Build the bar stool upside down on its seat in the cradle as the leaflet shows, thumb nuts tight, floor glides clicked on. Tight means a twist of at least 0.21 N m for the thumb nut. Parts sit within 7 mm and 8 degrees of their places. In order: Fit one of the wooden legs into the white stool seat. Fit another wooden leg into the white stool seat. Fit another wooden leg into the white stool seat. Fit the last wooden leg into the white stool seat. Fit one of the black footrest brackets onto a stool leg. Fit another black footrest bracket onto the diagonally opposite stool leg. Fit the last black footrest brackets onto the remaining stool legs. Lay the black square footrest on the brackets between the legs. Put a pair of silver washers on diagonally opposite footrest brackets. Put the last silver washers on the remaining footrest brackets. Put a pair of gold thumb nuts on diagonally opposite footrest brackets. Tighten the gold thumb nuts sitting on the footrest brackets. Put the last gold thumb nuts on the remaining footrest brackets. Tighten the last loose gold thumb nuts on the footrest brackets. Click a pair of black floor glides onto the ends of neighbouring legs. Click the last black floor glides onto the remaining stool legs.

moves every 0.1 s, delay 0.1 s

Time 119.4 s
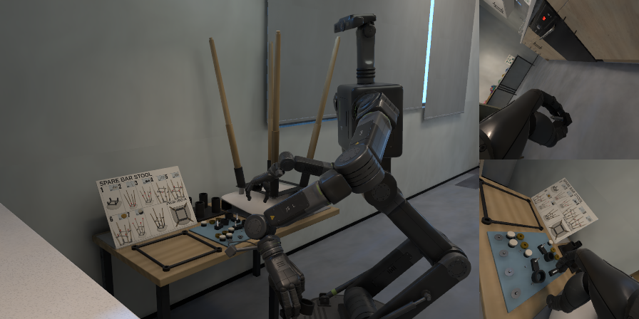C512 R519643702490599512403488520052t515515625i523583626m506582626r490540566l479539560e624611701 L531650489522598499465509593016t515468624i523437625m506437625r490457556l478458551e576560502

R448512498503511498500t500508500i500489500m500494500e440498500
R448510497503512497500t500503500i500494500m500495500e439493499
R448509497503512497500t500503499i500497499m500497499e436487501
R449512496502512497500t501511497i500494498m500493498r500500498l500500498e435481501
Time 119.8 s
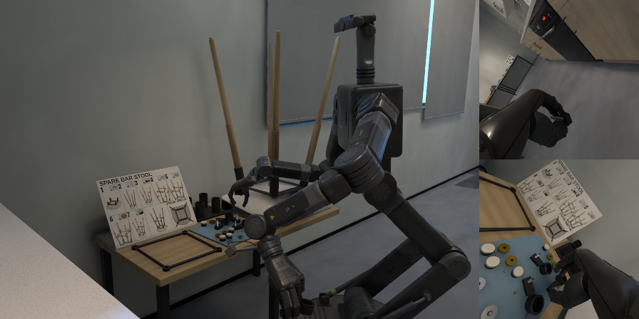C512 R498648702497598517407491535032t515524625i523570626m506571626r490540566l479539560e599611700 L531650489522598499465509593016t515468624i523437625m506437625r490457556l478458551e576560502

R451515496502511498500t500501500i500499500m500499500r499500500l501500500e437476500
R462519498502509498500e449477495
R476522499502506499500r500500501l500500501e466484489
R490516500e484492491
